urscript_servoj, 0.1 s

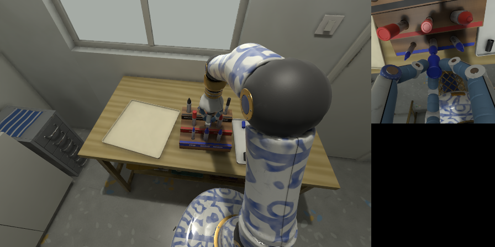R joints -31 18 -17 106 6 57 137, 466 124 203, 0 0 -100, -58 -81 0, 18, tips 0 -16 146, 16 9 147, -15 9 146. Torso joints 533. Base. Camera 15 161 751, 61 8 -79, 13 -99 0
servoj([-0.5486, 0.3158, -0.2996, 1.8568, 0.1069, 0.9870, 2.3945])
rq_move(223)
set_thumb([0.000, -0.016, 0.146])
set_index([0.016, 0.009, 0.147])
set_middle([-0.015, 0.009, 0.146])
set_torso([0.533])
set_base([0.000, 0.000, 0.0000])

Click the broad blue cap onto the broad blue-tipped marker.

servoj([-0.5464, 0.3160, -0.2990, 1.8556, 0.1100, 0.9869, 2.3914])
rq_move(249)
set_thumb([0.000, -0.009, 0.143])
set_index([0.007, 0.003, 0.142])
set_middle([-0.007, 0.004, 0.142])
